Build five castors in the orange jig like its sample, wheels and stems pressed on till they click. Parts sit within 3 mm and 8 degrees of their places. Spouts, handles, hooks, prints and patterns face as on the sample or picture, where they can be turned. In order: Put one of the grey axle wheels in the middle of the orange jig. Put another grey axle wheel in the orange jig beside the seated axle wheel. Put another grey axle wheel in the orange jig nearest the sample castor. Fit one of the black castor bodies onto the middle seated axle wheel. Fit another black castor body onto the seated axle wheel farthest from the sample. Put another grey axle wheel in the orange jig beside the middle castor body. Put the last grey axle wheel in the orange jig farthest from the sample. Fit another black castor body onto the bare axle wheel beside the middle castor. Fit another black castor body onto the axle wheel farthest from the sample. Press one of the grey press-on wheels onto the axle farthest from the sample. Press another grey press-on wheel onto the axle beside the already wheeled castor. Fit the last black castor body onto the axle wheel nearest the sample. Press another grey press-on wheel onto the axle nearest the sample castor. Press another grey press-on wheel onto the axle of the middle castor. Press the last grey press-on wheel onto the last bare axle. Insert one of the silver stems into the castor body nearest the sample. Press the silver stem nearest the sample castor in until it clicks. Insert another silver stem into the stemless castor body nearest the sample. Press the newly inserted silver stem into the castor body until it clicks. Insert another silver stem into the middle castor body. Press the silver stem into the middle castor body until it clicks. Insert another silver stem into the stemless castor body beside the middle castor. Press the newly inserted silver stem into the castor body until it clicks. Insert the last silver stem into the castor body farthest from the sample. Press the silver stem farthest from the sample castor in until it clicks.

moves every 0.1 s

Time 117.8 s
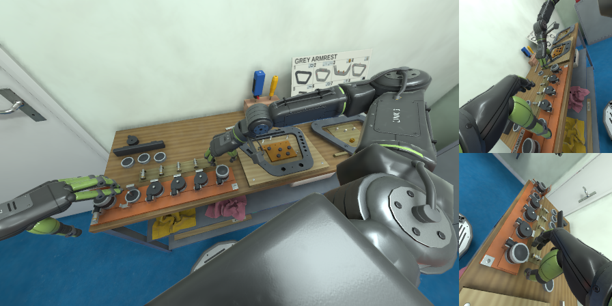C552 R492613336499599515401500490053t515513624i524581625m506581625r490541564l479539559e590545329 L423587279519595524440531426096t515512623i521394624m504394625r487393622l472396602e377554180 E470552

R497500551495511500500m500502500e488495507
R497507552494512500500t500499500
R497511550494511500500r500500501
R498517546495511500500
R499520541496510501500
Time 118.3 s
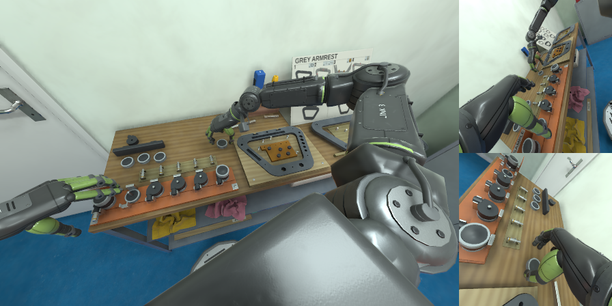C552 R490617362501600504401500510058t515511624i524583625m506583625r490540566l479539559e582546334 L423587279519595524440531426096t515512623i521394624m504394625r487393622l472396602e377554179 E470552

R499519530497508501500
R500515519498506500500
R500508509499503500500
hold
R501499499
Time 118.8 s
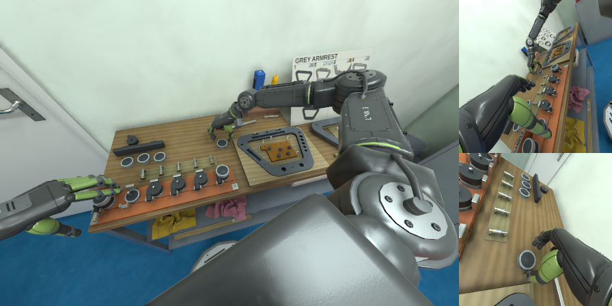C552 R490623371500600499402500519058t515510624i524583625m506583625r490540566l479539559e577550336 L423587278519595524440531426096t515512623i521394624m504394625r487393622l472396602e377554179 E470552

hold
hold
hold
R500510499
R500519499e495506502
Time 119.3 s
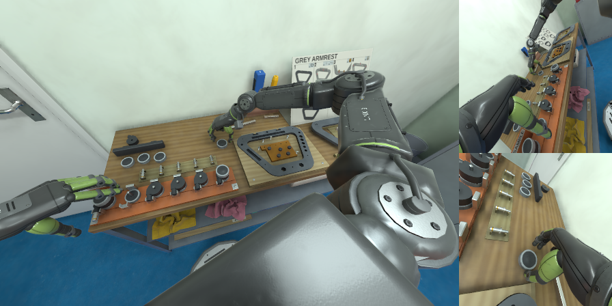C552 R490626371500600500402500519058t515510624i524583625m506583625r490540566l479539559e577550336 L423587279519595524440531426096t515512623i521394624m504394625r487393622l472396602e377554179 E470552

R501518499e495505502
R501509499
R501504499
hold
hold
Rt500507500i500494500m500494500
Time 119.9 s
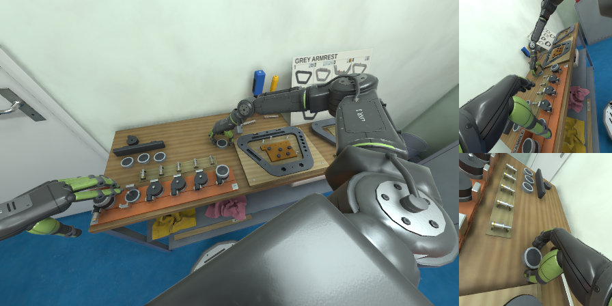C552 R490631371500600500402500519058t515510624i524583625m506583625r490540566l479539559e576552337 L423587278519595524440531426096t515512623i521394624m504394625r487393622l472396602e377554179 E470552

Rt500513500i500488500m500488500
Ri500488500m500488500
Rt500502500i500499500m500499500
Rt502520496i499495499m500494497r500500498l500501498
Rt504537489i498487497m500486495r500500497l501500497
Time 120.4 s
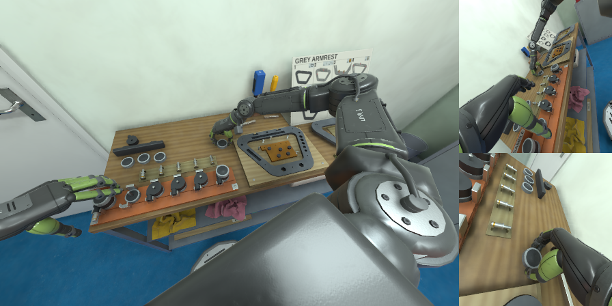C552 R490631371500600500402500519045t515517625i524576625m506577625r490540566l479539559e576552337 L423587278519595524440531426096t515512623i521394624m504394625r487393622l472396602e377554179 E470552

R500498499t504543484i498480495m499480493l501500497
R499490496i498479495m499479493r500500497l501500497
R498481492t504543484i498476494m500475492r500500497
R495475482l500500498
R491474471t503540485i497478494m500477492r500500497l500500498
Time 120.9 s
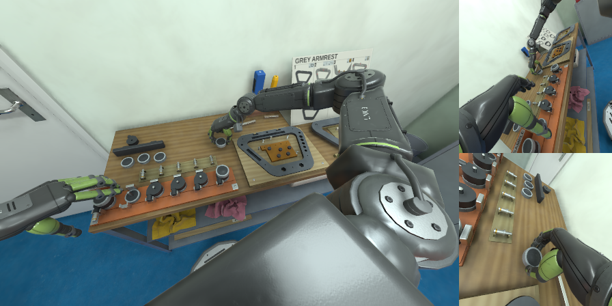C552 R489624367500600500402500519042t516519624i525575625m507576625r490540561l479539555e577549336 L423587278519595524440531426096t515512623i521394624m504394625r487393622l472396602e377554179 E470552

R487476463t502533489i497483496m499482494l500501498e503482498
R485480458t503536488i497482496m499481494r500501497l500501498e498483500
R484484456t504540486i497480495m500478493l500501498
R484486455500499500500t504544482i497477494m500476491
R485490455r499501498l500501499
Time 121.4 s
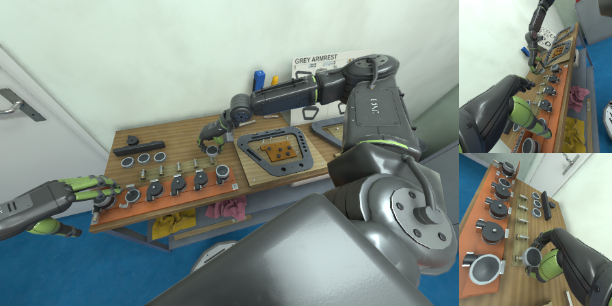C552 R481615346500600500402500518042t515519624i524575625m506576625r491541557l479540552e577542336 L423588279519595524440531426096t515512623i521394624m504394625r487393622l472396602e377554179 E470552

R484492455
R485495456r499501499l500501499
R487499460
R490503469t504541485i497479495m499478493r500502499
R493506479t504537487i497481495m499480493e487505505
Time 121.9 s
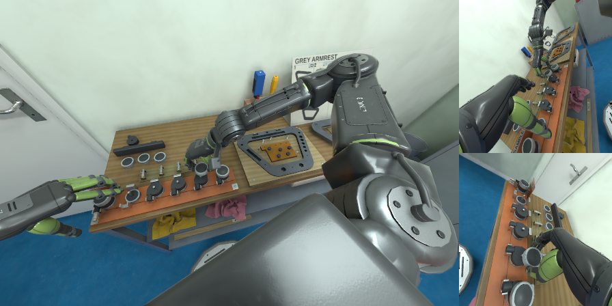C552 R473614324500600500402500518042t515519624i525575625m506576625r490542556l478542551e568543340 L423588279520595524440531426096t515512623i521394624m504394625r487393622l472396602e377554179 E470552

R497505489t503531491i497484497m499483495e493502503
hold
hold
hold
hold
hold
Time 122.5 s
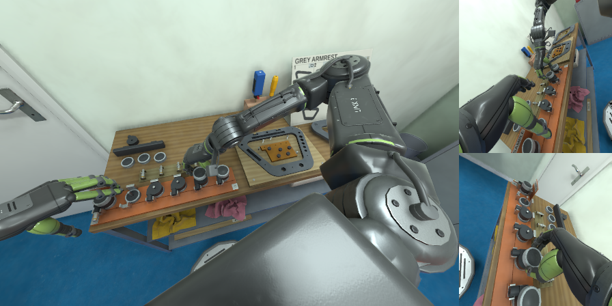C552 R472615322500600500402500518042t515519624i524575626m505576625r490543555l478542550e566544340 L423588279519595524440531426096t515512623i521394624m504394625r487393622l472396602e377554179 E470552

R501501499
R501503498
R501504498
R501504499
R501505499
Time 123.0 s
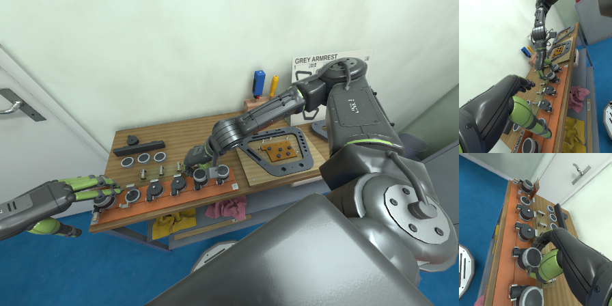C552 R472617321500600500402500518042t515519624i524575626m505576625r490543555l478542550e566545340 L423588279520595524440531426096t515512623i521394624m504394625r487393622l472396602e377554179 E470552

R501506499
R501504500
hold
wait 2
R501499499
R501500499
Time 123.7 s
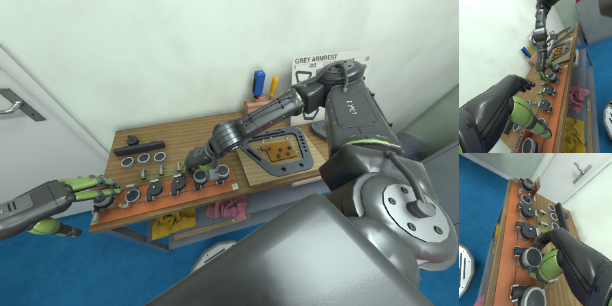C552 R472619321500600500402500518042t515519624i524575626m505576625r490543555l478542550e566547340 L423587279520595524440531426096t515512623i521394624m504394625r487393622l472396602e377554179 E470552

R501504499
R501509499
R501511499t502534489i498482495m501482494
R502513500t503538487i498480495m501480494
Rt503543484i498479494m500479493
